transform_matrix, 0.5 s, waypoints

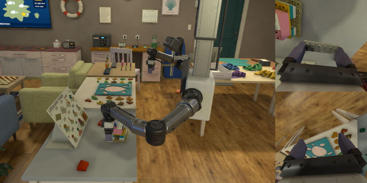R 420 -420 292, 0 0 -100, 0 100 0, 94. L 496 440 112, -1 0 -100, -28 96 1, 89. Base. Camera 65 1511 832, 22 -91 -36, -97 -25 2
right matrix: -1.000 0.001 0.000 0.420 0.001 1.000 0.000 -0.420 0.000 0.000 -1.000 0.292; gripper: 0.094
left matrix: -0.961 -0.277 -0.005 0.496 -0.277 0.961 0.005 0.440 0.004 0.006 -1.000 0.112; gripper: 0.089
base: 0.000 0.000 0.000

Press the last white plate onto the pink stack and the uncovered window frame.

right matrix: -1.000 0.001 0.001 0.420 0.001 1.000 0.001 -0.420 -0.001 0.001 -1.000 0.292
left matrix: -0.981 -0.195 -0.007 0.514 -0.195 0.981 0.000 0.324 0.007 0.002 -1.000 0.136; gripper: 0.079
